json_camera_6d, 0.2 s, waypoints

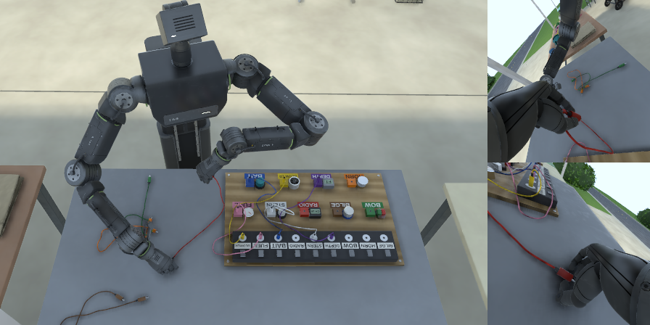R -268 364 1519, 9 45 89, 83 46 -32, 13, tips 15 21 91, 14 58 92, 6 36 63, -9 34 56, -18 32 50. L -126 55 1450, -1 59 80, 94 -28 21, 2, tips 12 -28 104, 15 -48 106, 5 -38 53, -8 -35 47, -18 -35 43. Base. Camera 1436, 3 -61 -79
{"right": {"position": [-0.268, 0.364, 1.519], "rotation": [0.548, -0.770, 0.327, 0.831, 0.457, -0.317], "gripper": 0.013, "thumb": [0.015, 0.021, 0.091], "index": [0.014, 0.058, 0.092], "middle": [0.006, 0.036, 0.063], "ring": [-0.009, 0.034, 0.056], "little": [-0.018, 0.032, 0.050]}, "left": {"position": [-0.126, 0.055, 1.450], "rotation": [-0.353, -0.754, 0.553, 0.936, -0.281, 0.214], "gripper": 0.002, "thumb": [0.012, -0.028, 0.104], "index": [0.015, -0.048, 0.106], "middle": [0.005, -0.038, 0.053], "ring": [-0.008, -0.035, 0.047], "little": [-0.018, -0.035, 0.043]}, "base": [0.000, 0.000, 0.000]}

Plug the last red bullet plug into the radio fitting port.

{"right": {"position": [-0.268, 0.367, 1.523], "rotation": [0.547, -0.770, 0.329, 0.832, 0.456, -0.317], "gripper": 0.013, "thumb": [0.015, 0.021, 0.091], "index": [0.014, 0.057, 0.092], "middle": [0.005, 0.036, 0.062], "ring": [-0.009, 0.034, 0.056], "little": [-0.018, 0.032, 0.050]}, "left": {"position": [-0.126, 0.055, 1.450], "rotation": [-0.353, -0.754, 0.554, 0.936, -0.281, 0.214], "gripper": 0.000, "thumb": [0.014, -0.042, 0.100], "index": [0.016, -0.034, 0.100], "middle": [0.005, -0.038, 0.053], "ring": [-0.008, -0.035, 0.047], "little": [-0.018, -0.035, 0.043]}, "base": [0.000, 0.000, 0.000]}
